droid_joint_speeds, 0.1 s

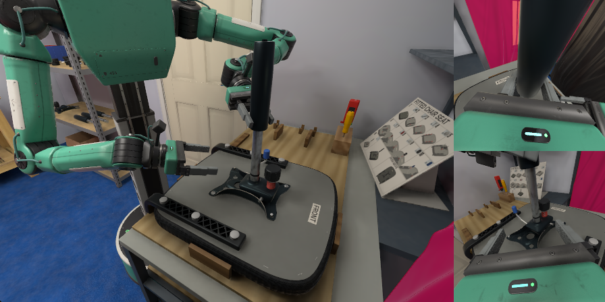R joints 9 16 -34 107 -113 42 -48, 518 52 207, 36 90 -25, 93 -37 1, 110. L joints 67 55 -93 128 0 -58 85, 595 169 320, 87 -26 -41, -28 -96 0, 49. Torso joints 806. Base. Camera 947 -195 523, -70 51 -51, 59 80 -1

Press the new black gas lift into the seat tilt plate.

[0.00, 0.00, 0.00, 0.00, 0.00, 0.00, 0.00, 0.00, -0.04, -0.01, 0.00, -0.02, -0.04, 0.02, 0.02, 0.64, 0.000, 0.000, 0.000, 0.00]
